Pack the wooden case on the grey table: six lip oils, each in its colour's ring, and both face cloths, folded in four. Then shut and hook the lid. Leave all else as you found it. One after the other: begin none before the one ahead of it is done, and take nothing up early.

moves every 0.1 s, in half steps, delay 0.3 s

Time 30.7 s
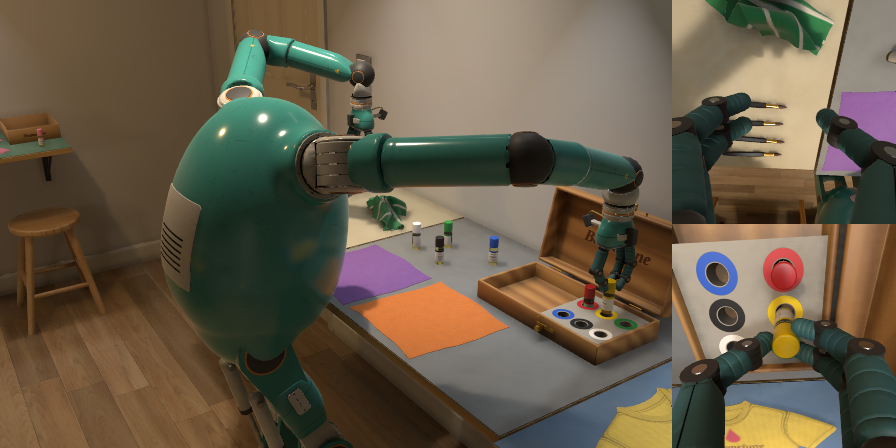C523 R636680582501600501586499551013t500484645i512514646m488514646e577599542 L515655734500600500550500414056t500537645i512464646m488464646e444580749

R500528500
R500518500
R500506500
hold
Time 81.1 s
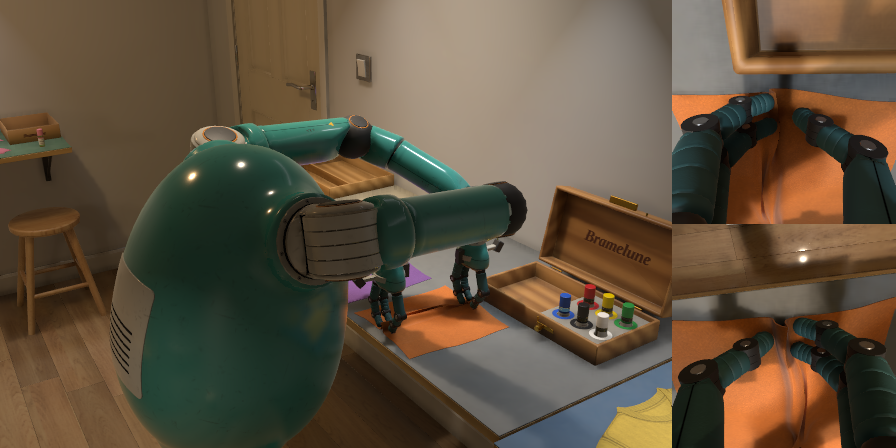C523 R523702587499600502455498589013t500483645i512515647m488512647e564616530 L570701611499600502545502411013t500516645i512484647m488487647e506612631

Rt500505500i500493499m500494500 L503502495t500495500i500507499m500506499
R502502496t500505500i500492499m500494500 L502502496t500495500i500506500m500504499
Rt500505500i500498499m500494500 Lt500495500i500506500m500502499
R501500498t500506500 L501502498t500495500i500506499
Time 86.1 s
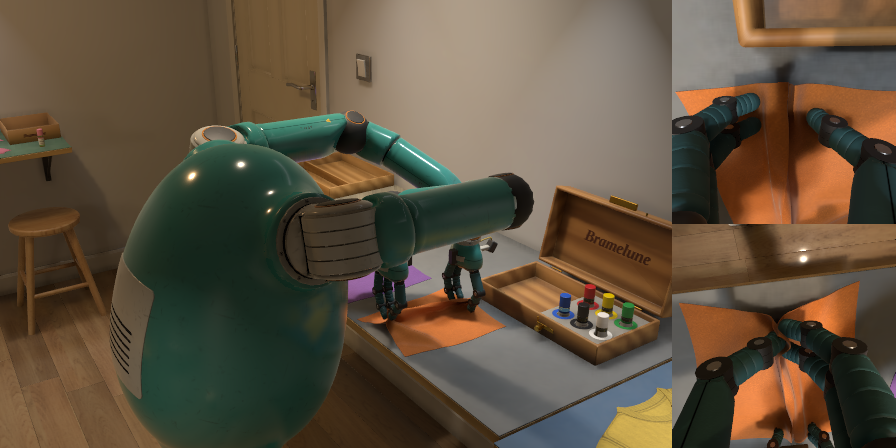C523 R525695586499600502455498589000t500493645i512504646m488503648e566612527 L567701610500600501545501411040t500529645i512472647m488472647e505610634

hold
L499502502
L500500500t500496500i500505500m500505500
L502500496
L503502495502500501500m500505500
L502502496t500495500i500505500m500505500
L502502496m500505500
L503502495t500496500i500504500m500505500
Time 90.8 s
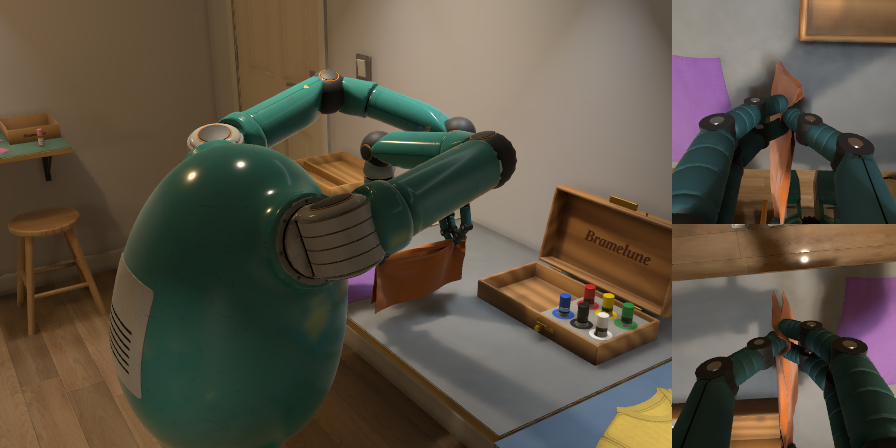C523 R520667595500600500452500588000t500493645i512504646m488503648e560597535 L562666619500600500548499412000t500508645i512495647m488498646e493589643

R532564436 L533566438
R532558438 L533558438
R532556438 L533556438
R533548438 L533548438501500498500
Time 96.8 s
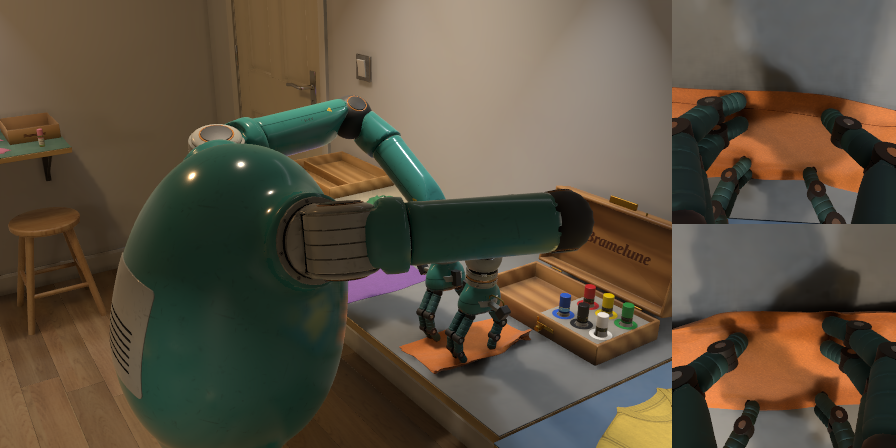C523 R565702560498600501412499452063t500460646i512540646m488540647e579608495 L554701580506598484586503551064t500541646i512460646m488461647e506601632

R500504500t500499500
Rt500504500i500496500m500496500 L500502500t500496500i500504500m500504500
R504502502t500505500i500495500m500495500 L504500502t500495500i500505500m500505500
R505502503 L505500503m500505500
R505502503t500505500i500495500m500495500 L505502503t500495500i500505500m500505500
R505502503t500505500i500495500m500495500 L505502504499500502500t500495500i500505500m500505500
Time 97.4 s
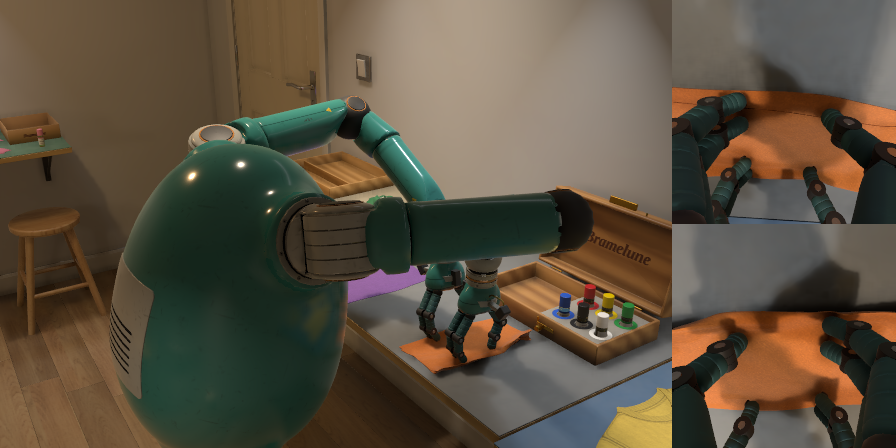C523 R565702560498600501412499452063t500460645i512540646m488539646e579608496 L554701580506598483586504551064t500541646i512461647m488461647e505601632

R505502503t500505500i500495500 L506502505t500495500m500505500
R505504503t500505500i500495500m500495500 L506502505t500495500i500505500m500505500
R505504503t500505500i500495500m500496500 L505502503t500495500i500505500m500506500
R505504503t500505500m500496500 L505502503t500495500i500505500m500506500
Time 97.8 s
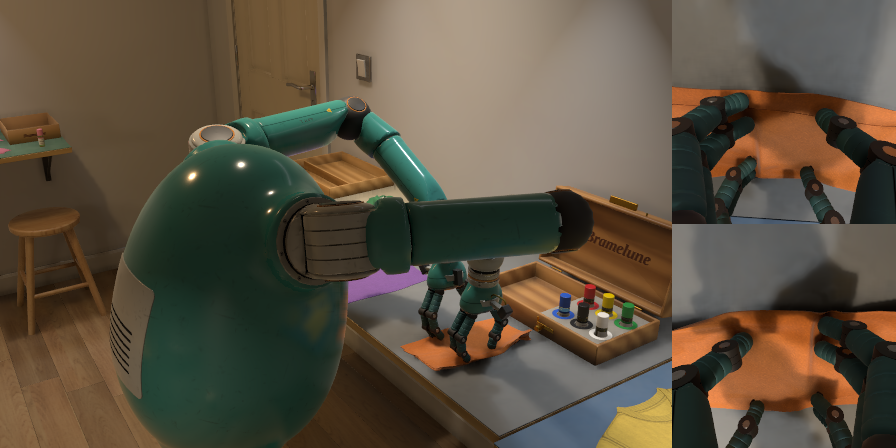C523 R566702561498600501412499452053t500465646i512536646m488534646e579609496 L555701581505598482586504551054t500536646i512463647m488467647e505602632

R505504503t500505500i500495500m500496500 L505502504499500502500t500495500i500505500m500506500
R505504503499500502500t500505500i500495500m500496500 L505502504t500495500i500505500m500506500
R505504503t500505500i500495500m500496500 L506502505499500502500t500495500i500505500m500506500
R505504503t500505500i500495500m500496500 L505502504t500495500i500505500m500506500
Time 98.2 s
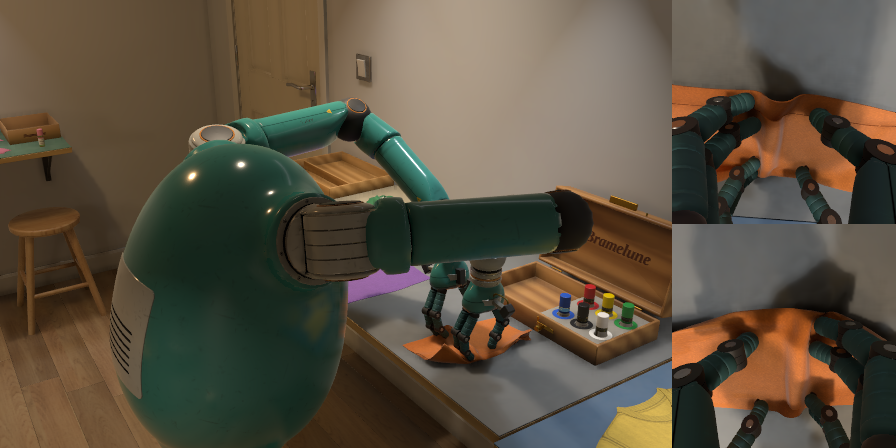C523 R567702561498600501412499452044t500470646i512533647m488529646e579609496 L556701582505598482586504551043t500530646i512468647m488473647e506602632

R505504503t500505500i500495500m500496500 L505502504498500504500t500495500i500505500m500506500
R505504503t500505500i500495500m500496500 L505502504t500495500i500506500m500506500
R505504503499500502500t500505500i500495500m500496500 L505502504t500495500i500506500m500506500
R505504503t500505500i500495500m500496500 L505502504498500504500t500495500i500506500m500506500
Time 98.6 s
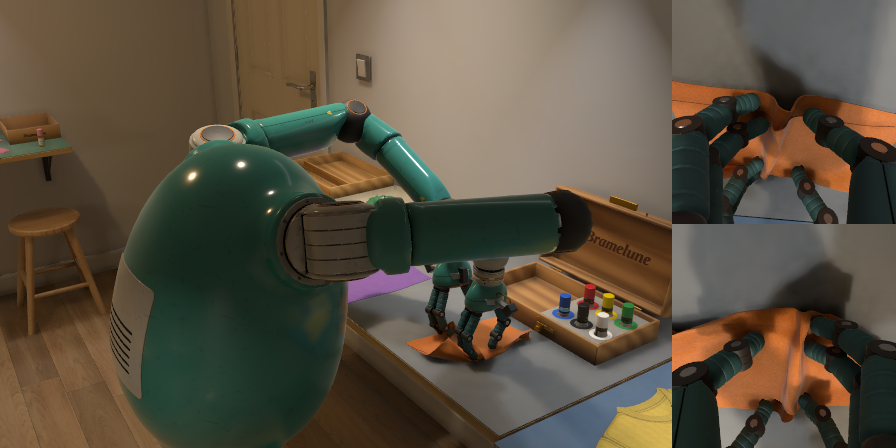C523 R568702562498600501412498452035t500475645i512530647m488525646e579609496 L557701582504598482586505551032t500525646i512472647m488480647e506603632

R505504503499500502500t500505500i500494499m500496500 L505502504t500495500i500506500m500506500
R505504503t500505500m500496500 L505502503498500504500t500495500i500506500m500506500
R505504503499500502500t500504500i500494499m500496500 L505502503498500504500t500495500i500506500m500506500
R504504502498500504500t500504500i500495500m500496500 L505502503t500495500i500506500m500506500
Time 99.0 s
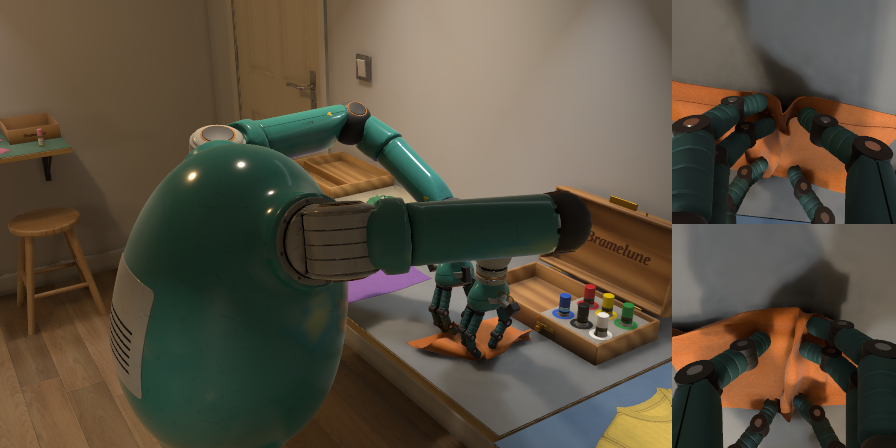C523 R570702563497600500412498452026t500480645i512527647m488520646e579609497 L559701583503598481586508550020t500520646i512479647m488486647e506605632

R504504502t500504500m500496500 L505502503499500502500t500495500i500506500m500507499
R505504503498500504500i500496500m500496500 L505502504t500495500i500506500m500507499
Rt500504500i500495500m500496500 L505502504t500495500i500506500m500507499
R502504501498500504500t500503501i500495500m500495500 Lt500495500i500506500
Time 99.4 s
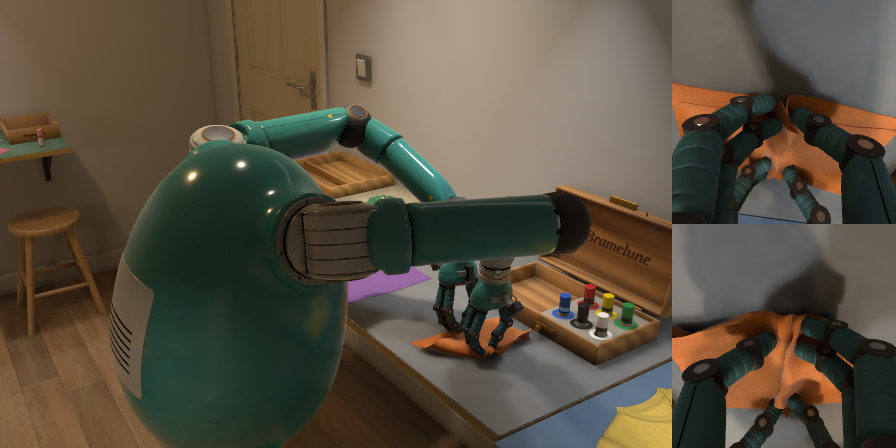C523 R571702563496600500412496452016t500486645i512521646m488516646e579610497 L560701584501598480586510551009t500515646i512486647m488492648e506606632

Rt500503501i500495500m500495500 L502502501t500494499i500506499
Rt500504500i500495500m500495500 Lt500494500i500507500
Rt500505500i500495500m500495500 Lt500493499i500507499
R498504499t500500499i500494500m500494500 L500502500t500497499i500503499
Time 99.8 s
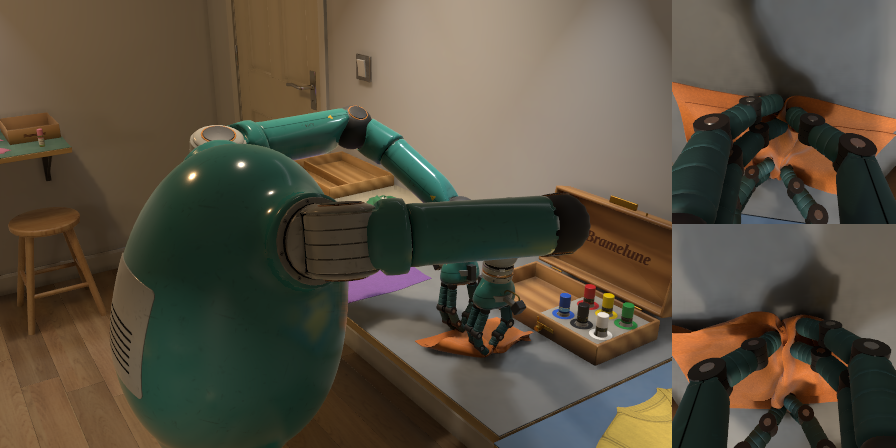C523 R572702564494600499412494452008t500490645i512517647m488512647e578611498 L561701584500598479586510550000t500510646i512492647m488496648e506606632

R498500499t500499500i500494500m500494500 L500500500t500487494i500511495m500512495
R498494499i500493499m500493499 L501494498t500478488i500518491m500519490
R499482502i500492499m500492499 L503480499t500472483i500523488m500524487
R499472502i500493499 L501470498t500478488i500518491m500519490
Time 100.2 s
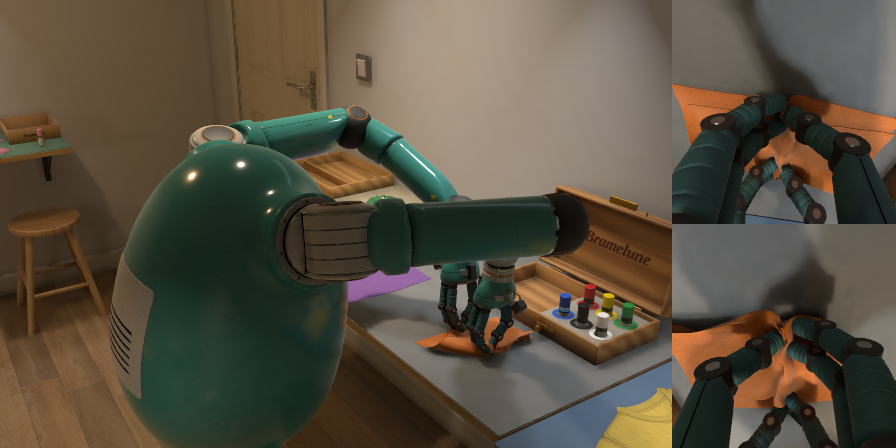C523 R572701564494600499412494452003t500491646i512514647m488509648e578611498 L561700584500598479586510551000t500508647i512494648m488495649e506606632

R497470501i500493499 L502470496t500484492i500512494m500513493
R497476501i500493499 L501476498t500486493i500511495m500511494
R500486500t500504498i500497498m500496498 L500488500
Rt500514494i500491495m500489494 Lm500512494
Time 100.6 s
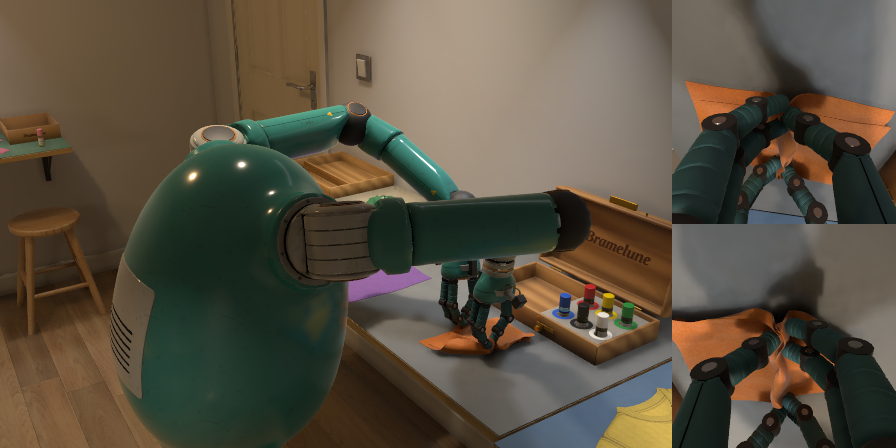C523 R572698564494600499412494452001t500488647i512508648m488504648e579609498 L561697584500598479586510550000t500507646i512496647m488498648e506604632

Rt500523488i500484491m500482490
Rt500528484i500479489m500478487
hold
hold
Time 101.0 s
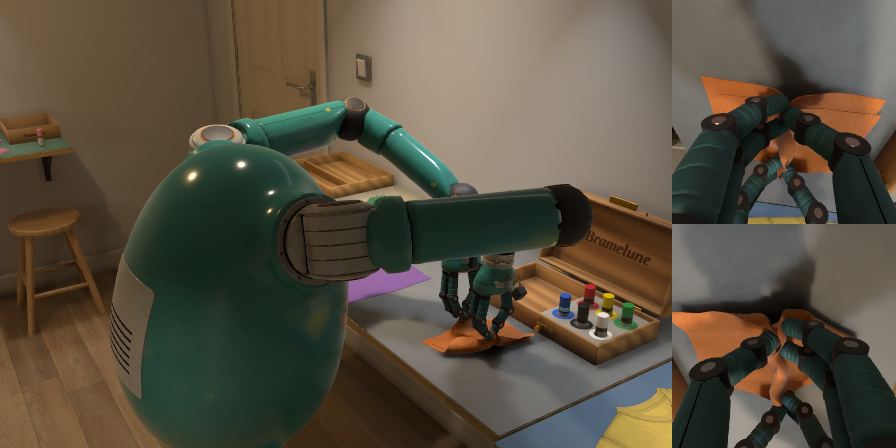C523 R572694564494600499412494452000t500488646i512506647m488503648e579607497 L561694584500598479586510550000t500507646i512495647m488497648e505602632

hold
R500476500501500498500e499478497 L501476498504500500500
R500448500504500497500e501460489 L501446498510502498500
R498422499506500496500e499450478 L499420497515504496500
R493410497506500496500e499450473 L491414496516504499500
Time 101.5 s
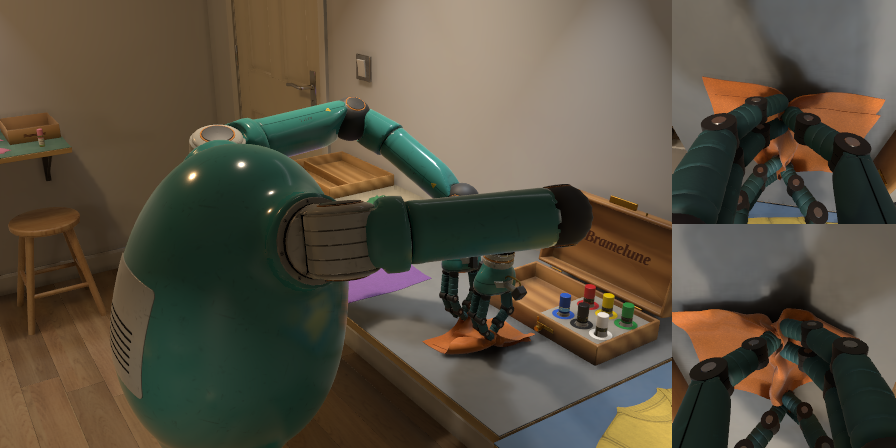C523 R571694564494600499412494452000t500489646i512504646m488503647e579607497 L561693584500598480586510550000t500507646i512495647m488497648e505602632

R478402496506498496500e495444473 L479406492514502498500
R459416494504496500500e495450478 L459418489512500499500
R452436493503496499500 L451438490505498498500
R455464492500496500500i500481490 L453466491502496501500t500484492i500513494m500514493
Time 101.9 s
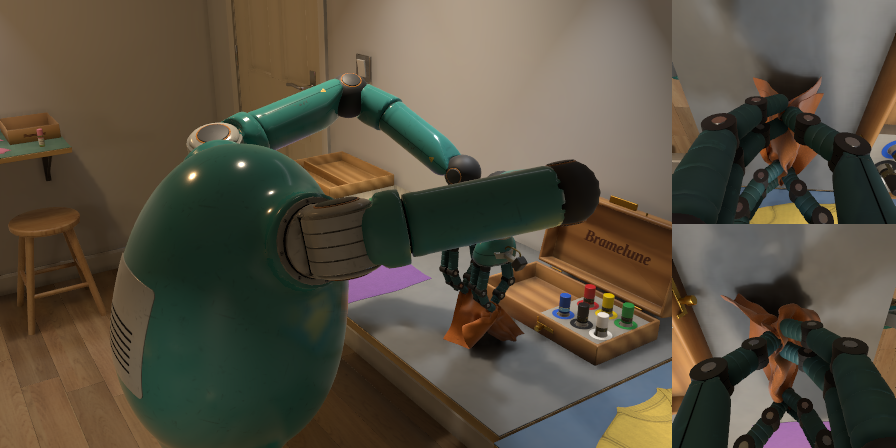C523 R571676564497600504412499452000t500489646i512504646m488503647e579596493 L560675583502600491587503549000t500507646i512495647m488497648e504589630

R475482497 L474482494t500481490i500515493m500516492
L492496498t500483491i500514493m500515492
Lt500486493i500511495m500512494
hold
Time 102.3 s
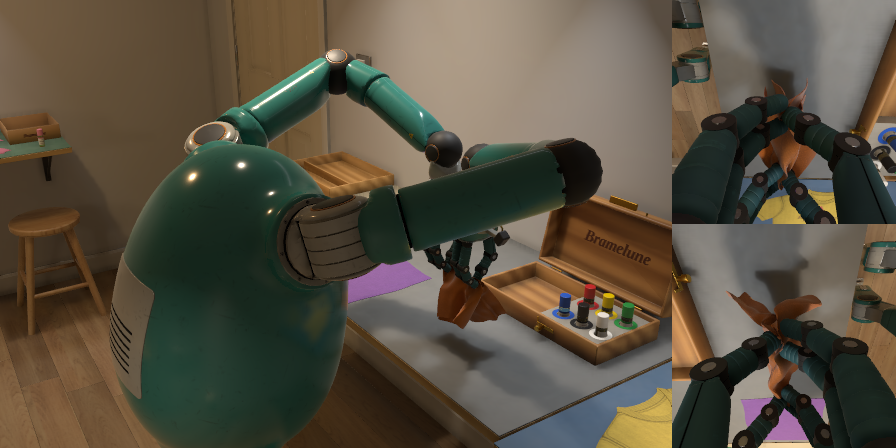C523 R561664563498600505414501449000t500489646i512504646m488503647e578588489 L550663581504600495586499551000t500507646i512495647m488497648e499577632

hold
R500500500 B502501500
B512504500
B527508499
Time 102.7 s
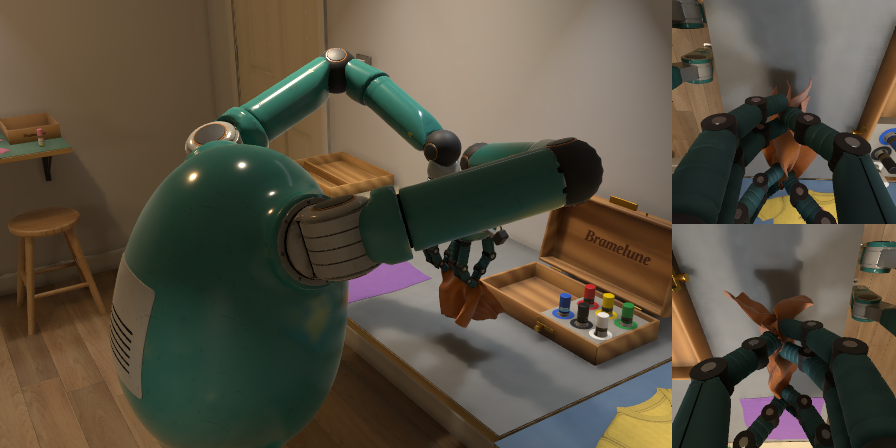C523 R561664563497600505414500449000t500489646i512504646m488503647e578587489 L550664581503600495586500551000t500507646i512495647m488497648e498576632

B541513499
B549516499
B550516499
B546515499
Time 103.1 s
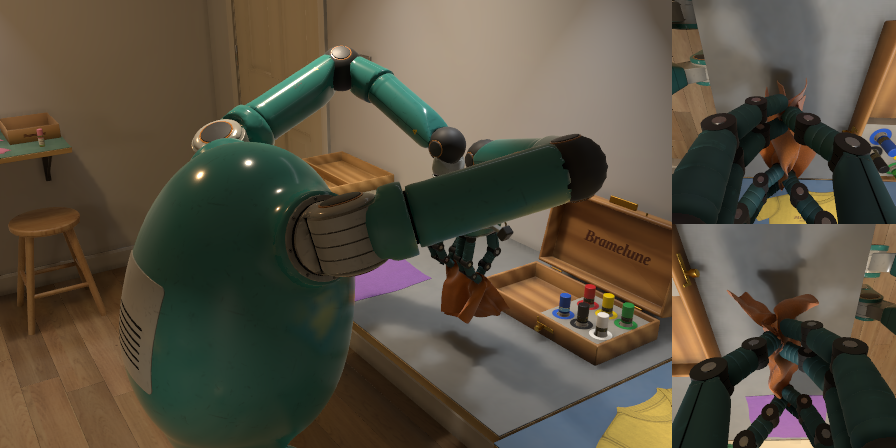C523 R566663568498600506414501449000t500489646i512504646m488503647e581587493 L555663586503600495586499550000t500507646i512495647m488497648e502576636

B536512499
B522507499
hold
hold
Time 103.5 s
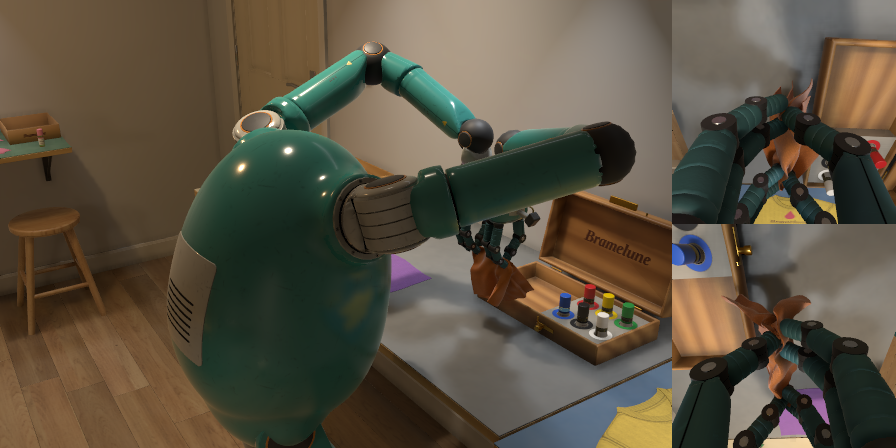C523 R582664585497600505414500450000t500489646i512504646m488503647e596587509 L571664604503600495587500550000t500507646i512495647m488497648e518576653

hold
hold
hold
hold
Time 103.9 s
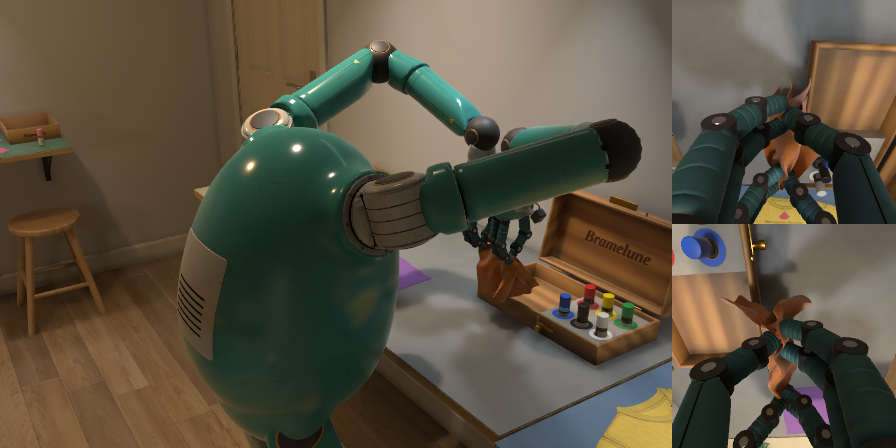C523 R584664587497600505414500450000t500489646i512504646m488503647e600587514 L573663606503600495587500550000t500507646i512495647m488497648e522576657

hold
hold
hold
hold
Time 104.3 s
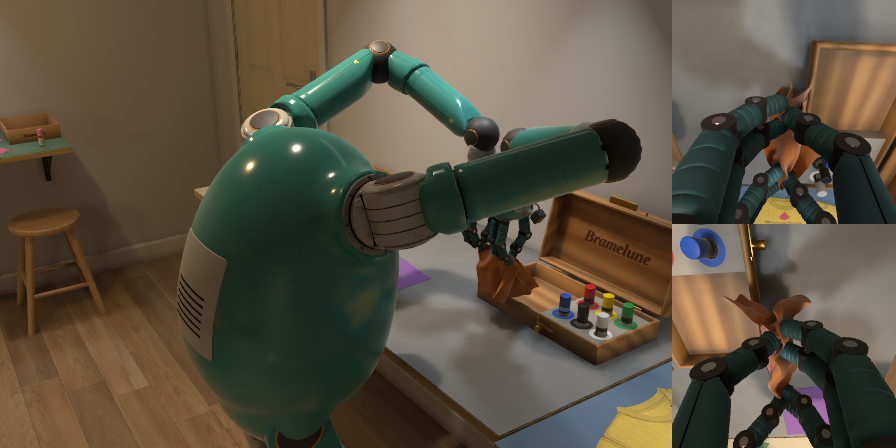C523 R584664587497600505414500450000t500489646i512504646m488503647e600587513 L573664606503600495587500550000t500507646i512495647m488497648e522576657

hold
hold
hold
hold
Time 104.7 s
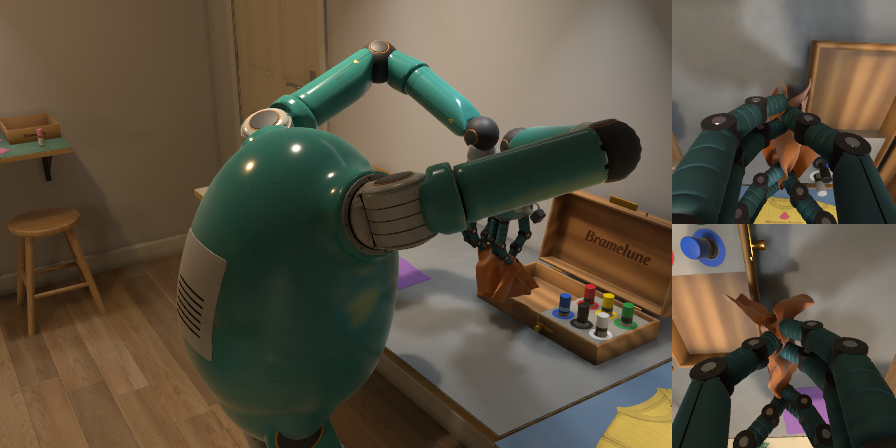C523 R584664587497600505414500450000t500489646i512504646m488503647e600587514 L573664606503600495587500550000t500507646i512495647m488497648e522576657

hold
hold
hold
hold
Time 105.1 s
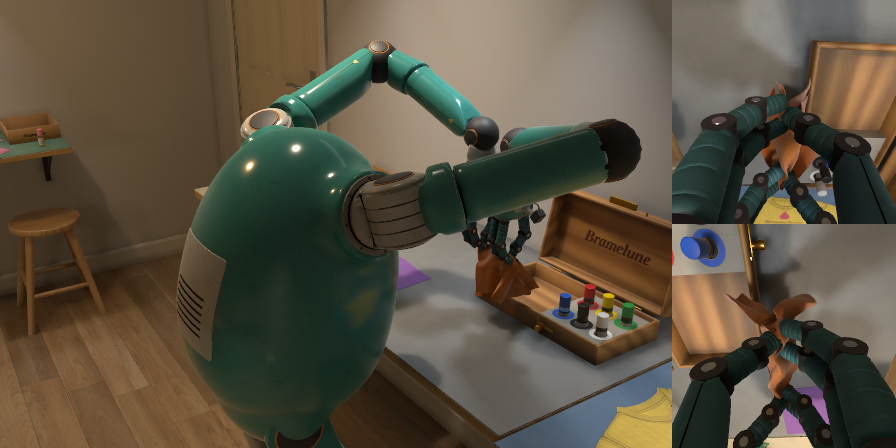C523 R584664587497600505414500450000t500489646i512504646m488503647e600587514 L573664606503600495587500550000t500507646i512495647m488497648e522576657

hold
hold
hold
hold
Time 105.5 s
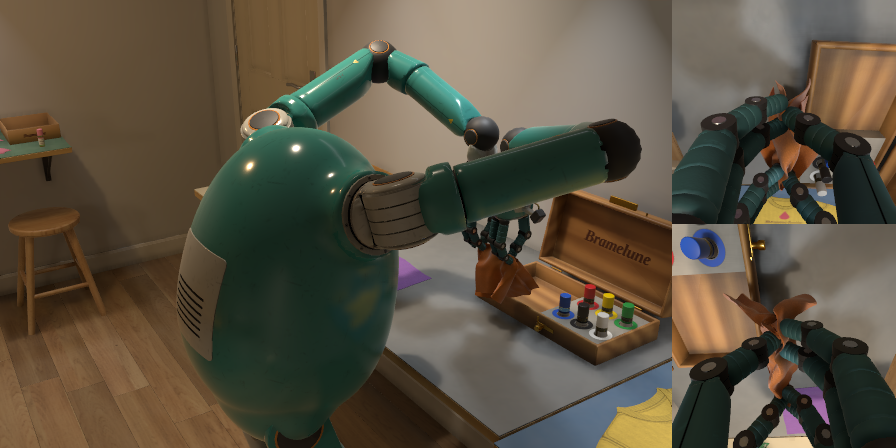C523 R584664587497600505414500450000t500489646i512504646m488503647e600587514 L573664606503600495587500550000t500507646i512495647m488497648e522576657

R484510492 L485510491
R466520482 L466520482
R454528476 L454528476
R454532476 L455532474
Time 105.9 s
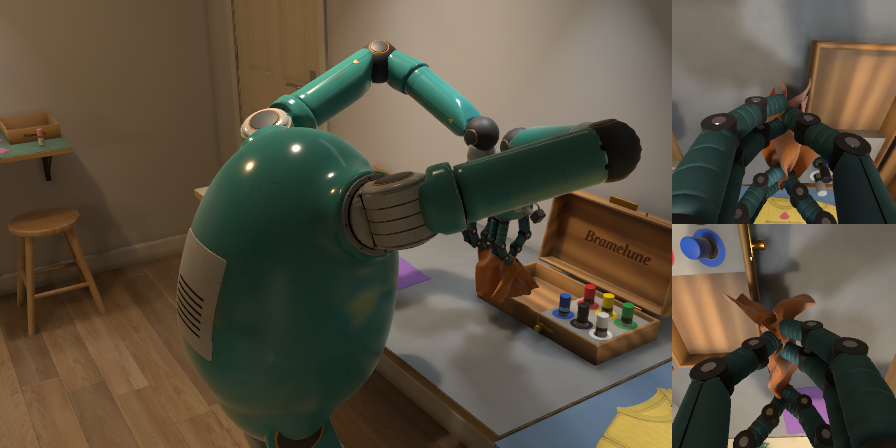C523 R584664587497600505414500450000t500489646i512504646m488503647e600587514 L573664606503600495587500550000t500507646i512495647m488497648e522576657

R473538487 L474538485
R499540502 L499540502
R527530517e502516510 L527532517
R549518527503500499500e501510512 L549518527501500498500
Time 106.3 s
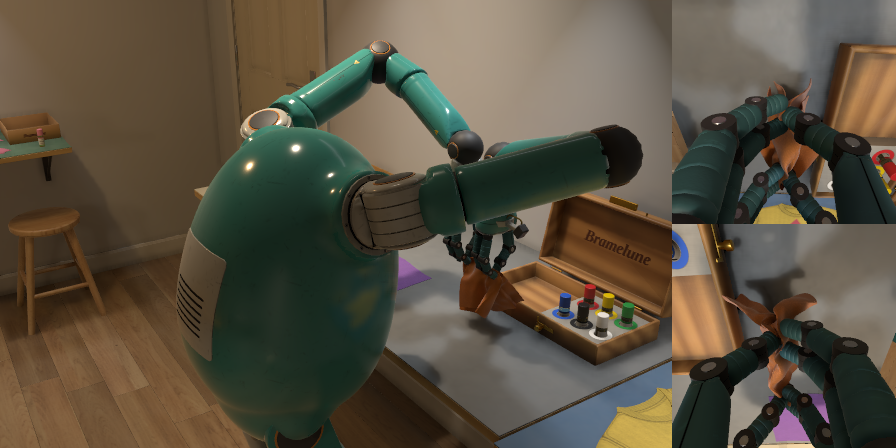C523 R575670582498600505414501450000t500489646i512504646m488503647e601589513 L564670601503600495587500550000t500507646i512495647m488497648e522576656

R557508534 L557508534502500496500
R557506534502500496500 L557506534502500496500
R559502534 L559502534
R557506534502500496500 L557506534502500496500
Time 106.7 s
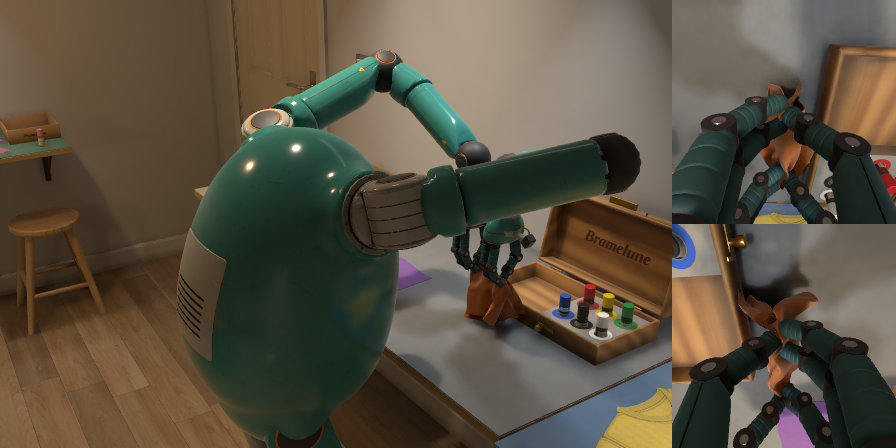C523 R582676586498600506413501450000t500489646i512504646m488503647e601593515 L571676605503600495586499550000t500507646i512495647m488497648e525581656

R559508534502500496500 L559508534
R559510534502500496500e497510525 L558512532502500496500
R554516530503500493500 L554518530503498493500
R551522528506500492500 L549522527506498492500e515518483
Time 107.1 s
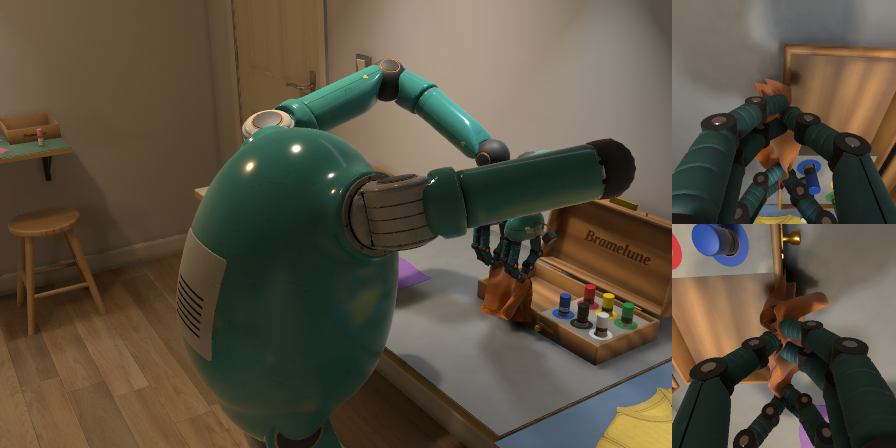C523 R594677594500600507414503450000t500489646i512504646m488503647e601596519 L584677612506600496586497550000t500507646i512495647m488497648e527586656

R545530526507500490500 L545528528507500490500e514518484
R542534524506500487500 L542534524506500487500
R538538522506502487500 L540540523506500487500
R538534522508502488500 L541534521508500488500
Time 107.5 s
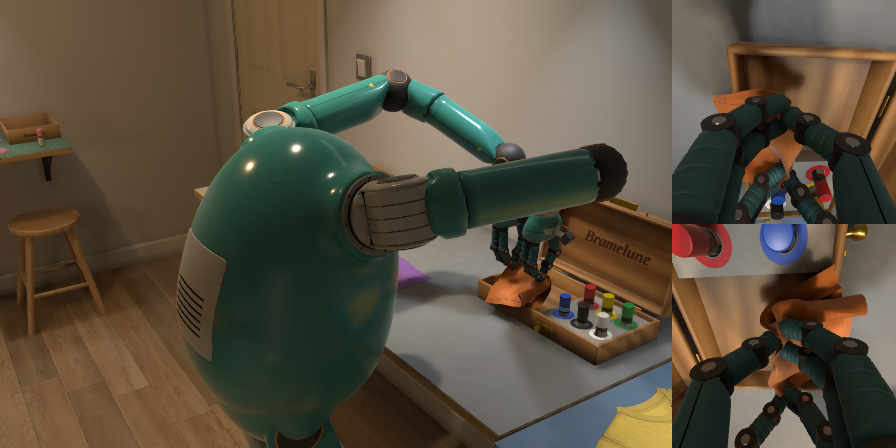C523 R606681601504599510414508450000t500489646i512504646m488502647e601600524 L595681619510599499586492551000t500507646i512495647m488497648e530592654

R538538522508500488500 L538538522507498490500
R538538522507500490500 L536538521505498489500t500485492i500512494m500513493
R533534520507500490500 L534534518505500489500t500486493i500511495m500512494
R527528517504502491500 L528526515506500492500
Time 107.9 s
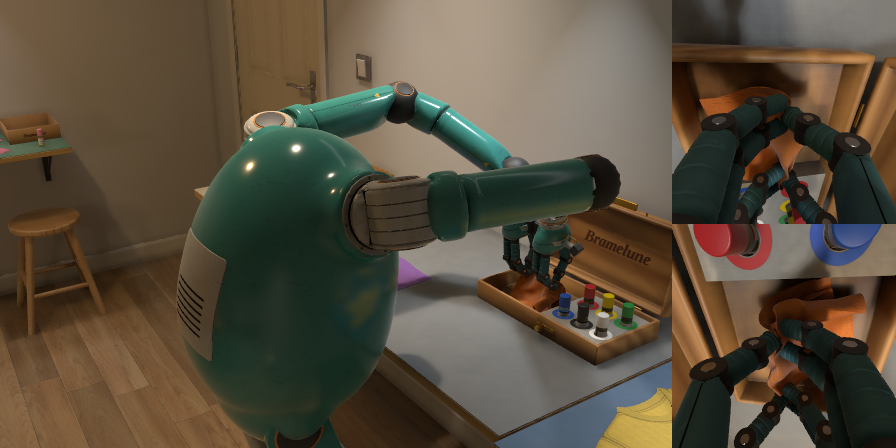C523 R615690606512598514414518451000t500489646i512504646m488502647e600605528 L605690624518598504585482550000t500507646i512495647m488497648e533598651

R515516509503500495500 L515516509
L505504504502500496500
R500500500501500498500 L500500500
hold
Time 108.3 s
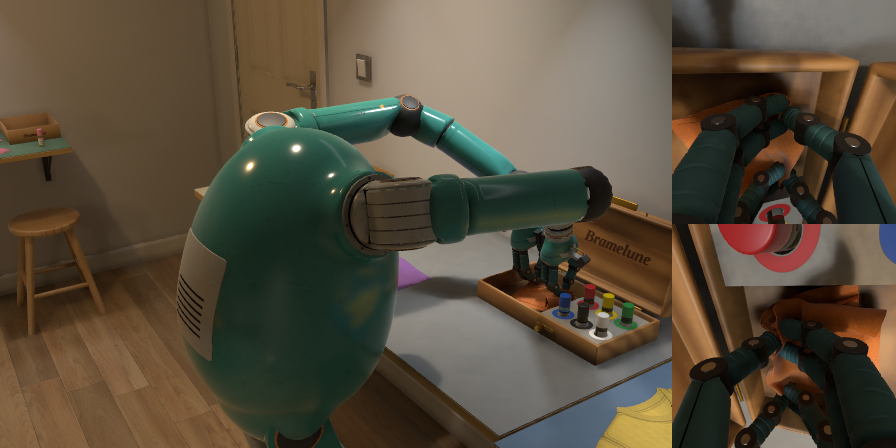C523 R622697610519597517416525452000t500489646i512504646m488502647e599612532 L611697628524597508583475550000t500507646i512495647m488497648e535605648

hold
Rt500527485i500482490m500479488 Lt500487494
Rt500520489i500488493m500487492 Lt500492496i500506497m500506496
Rt500506496i500502498m500502497 Lt500502498i500496498m500495498
Rt500496499i500511500m500512499 Lt500509499i500490499m500488499
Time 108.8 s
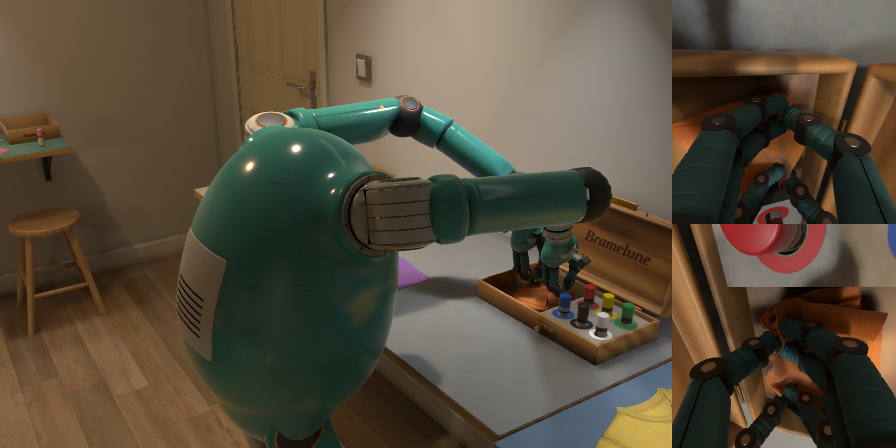C523 R622697610520596518416526452000t500489646i512504646m488502647e599612532 L612697629525596508583474550000t500507646i512495647m488497648e535605648

Rt500493500i500512501m500513500 Lt500511500i500489499m500487499
Rt500492501i500511501m500513501
Rt500496501i500505501m500506501 Lm500495500
Ri500501500 Lt500501500i500499500m500499500
R500496500t500496500i500503500m500503500 L500496500t500504500i500496501m500496500
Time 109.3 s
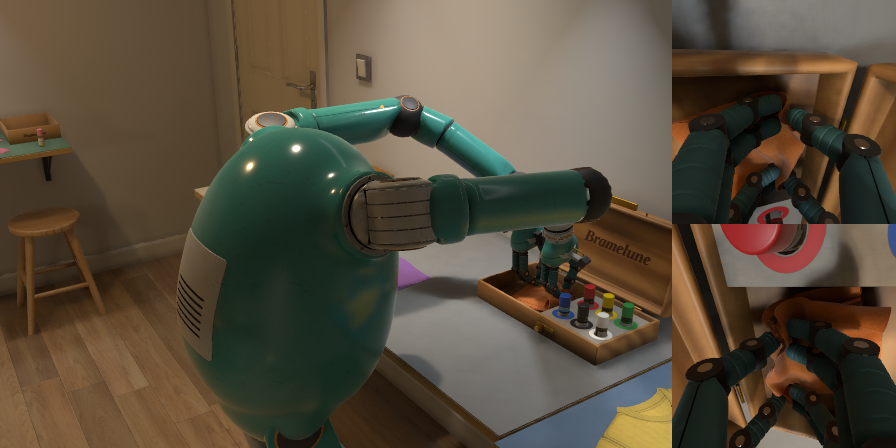C523 R622697610520596518416526452008t500487645i512512646m488511646e599612532 L612697629525596508583474550008t500513645i512488646m488488646e535605648

R501478498499500502500 L500478500499500502500
R501454498498500504500e502468496 L499454502498500504500
R501432498496500503500 L498432504497500505500
R495424496496502505500t500496500i500504500m500504500 L494424504497502507500t500504500i500496500m500496500
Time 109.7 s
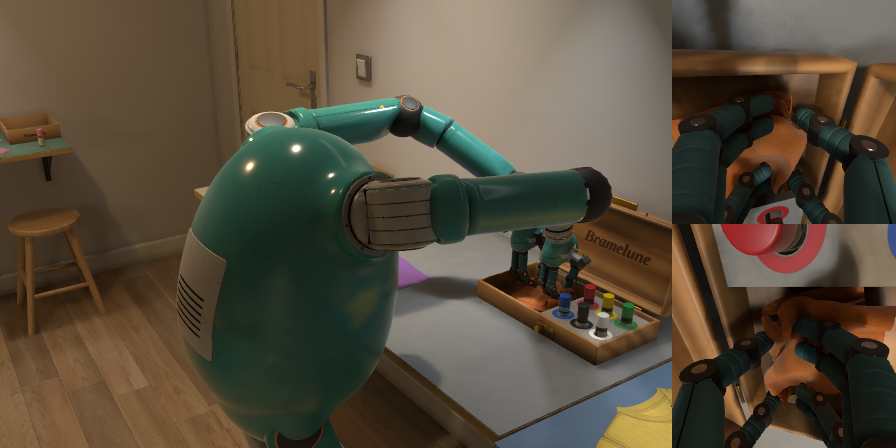C523 R622697610520596518416526452018t500482646i512517647m488517647e599612532 L612697629525596508583474550018t500518645i512483646m488483646e535605648

R473430492492510512500t500488500i500512500m500512500 L474430512499510513500t500512500i500488500m500488500
R446442488488520516500t500485500i500516500m500516500 L451444524498522519500t500515500i500484500m500485500
R415464484486532520500e494466508 L429462537497532525500
R390482479484542524500i500507500e493472510 L414478546496542527500m500493500
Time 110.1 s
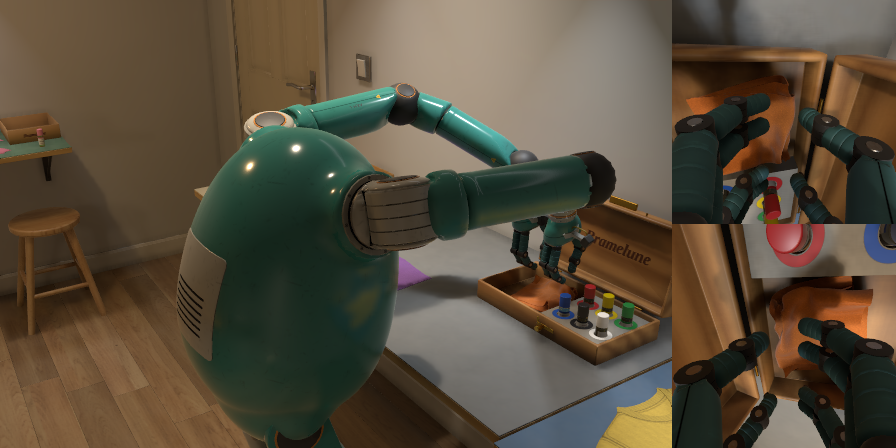C523 R622683610517597516415523452025t500478645i512520647m488520647e599604531 L611683629522597506584478550025t500522645i512480647m488479646e533597650

R384492479489550519500e494480508 L424490544498550523500
R382496482492556512500e495480506 L445496536499556515500
R384500483497560507500e493480510 L463498527500562509500
R386502488498562504500e490480517 L475502521500564504500
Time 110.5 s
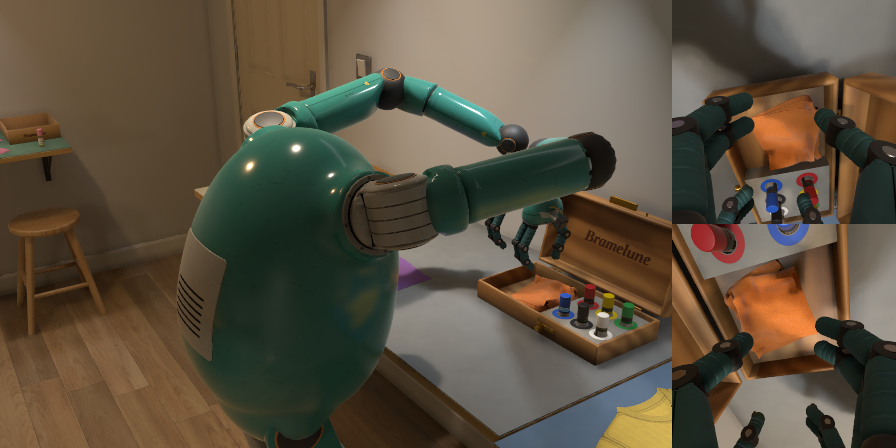C523 R604674606505600504404506472054t500464645i512535647m488535647e598597532 L596674636507600501596493529054t500536645i512465647m488465646e526591659

R391500497499566502500e486480531 L487498514500564500500
R393502507501566503500e480484542 L495502506500564500500
R398502514501566503500 L503504495499564502500
R407502520499566502500 L509502486500564500500
